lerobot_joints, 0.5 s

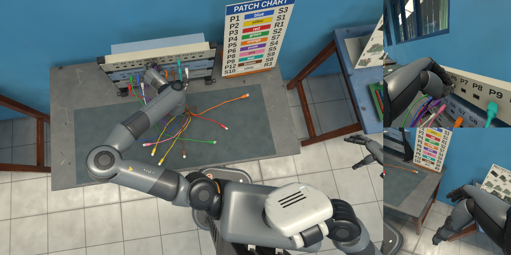R joints -52 50 53 138 97 -70 -4, 309 -420 224, -7 29 -95, 98 18 -2, 96, tips 17 -13 122, 29 106 123, 6 107 125, -18 107 121. L joints 102 104 -114 126 -163 74 -31, 565 451 303, 76 16 -63, -18 -88 -44, 3, tips 19 -36 124, 24 -52 123, 6 -59 125, -14 -42 56. Torso joints 677. Base. Camera 127 240 1196, 21 3 -98, 12 -99 0
{"right_j1.pos": -52.5, "right_j2.pos": 50.3, "right_j3.pos": 52.9, "right_j4.pos": 138.1, "right_j5.pos": 97.0, "right_j6.pos": -69.8, "right_j7.pos": -3.6, "right_grip.pos": 100, "right_thumb_x.pos": 16.9, "right_thumb_y.pos": -12.8, "right_thumb_z.pos": 121.9, "right_index_x.pos": 29.1, "right_index_y.pos": 106.1, "right_index_z.pos": 123.5, "right_middle_x.pos": 5.6, "right_middle_y.pos": 107.1, "right_middle_z.pos": 124.6, "right_ring_x.pos": -18.0, "right_ring_y.pos": 106.9, "right_ring_z.pos": 121.0, "left_j1.pos": 101.8, "left_j2.pos": 104.5, "left_j3.pos": -114.0, "left_j4.pos": 125.6, "left_j5.pos": -163.4, "left_j6.pos": 73.6, "left_j7.pos": -31.0, "left_grip.pos": 3, "left_thumb_x.pos": 18.7, "left_thumb_y.pos": -35.6, "left_thumb_z.pos": 123.6, "left_index_x.pos": 24.0, "left_index_y.pos": -52.3, "left_index_z.pos": 123.4, "left_middle_x.pos": 5.6, "left_middle_y.pos": -58.5, "left_middle_z.pos": 124.6, "left_ring_x.pos": -13.5, "left_ring_y.pos": -42.5, "left_ring_z.pos": 56.2, "t1.pos": 677.4, "forward.pos": 0.0, "left.pos": 0.0, "turn_left.pos": 0.0}

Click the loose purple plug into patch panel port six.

{"right_j1.pos": -52.5, "right_j2.pos": 50.3, "right_j3.pos": 52.9, "right_j4.pos": 138.2, "right_j5.pos": 97.0, "right_j6.pos": -69.8, "right_j7.pos": -3.6, "right_grip.pos": 100, "right_thumb_x.pos": 16.8, "right_thumb_y.pos": -12.7, "right_thumb_z.pos": 121.9, "right_index_x.pos": 29.1, "right_index_y.pos": 105.9, "right_index_z.pos": 123.5, "right_middle_x.pos": 5.6, "right_middle_y.pos": 107.0, "right_middle_z.pos": 124.6, "right_ring_x.pos": -18.0, "right_ring_y.pos": 106.8, "right_ring_z.pos": 121.1, "left_j1.pos": 103.1, "left_j2.pos": 103.8, "left_j3.pos": -112.8, "left_j4.pos": 123.6, "left_j5.pos": -155.8, "left_j6.pos": 73.8, "left_j7.pos": -34.4, "left_grip.pos": 0, "left_thumb_x.pos": 16.7, "left_thumb_y.pos": -41.7, "left_thumb_z.pos": 121.6, "left_index_x.pos": 24.0, "left_index_y.pos": -51.3, "left_index_z.pos": 123.4, "left_middle_x.pos": 5.6, "left_middle_y.pos": -52.6, "left_middle_z.pos": 122.2, "left_ring_x.pos": -13.4, "left_ring_y.pos": -42.3, "left_ring_z.pos": 56.4, "t1.pos": 677.4, "forward.pos": 0.1, "left.pos": 0.0, "turn_left.pos": 0.0}
